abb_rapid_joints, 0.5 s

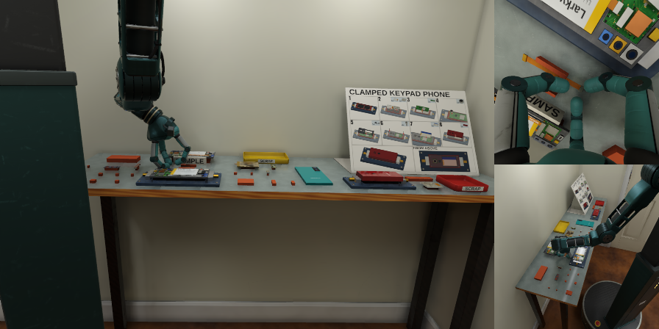R joints -75 23 62 -49 -106 -71, 284 332 12, 17 -14 -98, -75 62 -22, 24, tips 0 -20 136, 18 10 136, -17 10 137. Torso joints 705. Base. Camera -163 -530 296, 64 72 -28, 75 -66 3
MoveAbsJ [-74.8,23.1,61.8,-48.9,-106.1,-70.5], vmax, fine, tool0;
g_MoveTo 23.5;
Set_thumb [0.0,-20.0,136.4];
Set_index [17.5,10.1,136.4];
Set_middle [-17.2,10.0,136.6];
Set_torso [705.1];
Set_base [0.0,0.0,0.0];

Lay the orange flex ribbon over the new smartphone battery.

MoveAbsJ [-74.8,18.8,77.5,-50.6,-105.0,-88.3], vmax, fine, tool0;
g_MoveTo 23.7;
Set_thumb [0.0,-19.6,136.6];
Set_index [17.2,9.8,136.4];
Set_middle [-17.4,9.9,136.5];
Set_base [0.1,0.0,0.0];
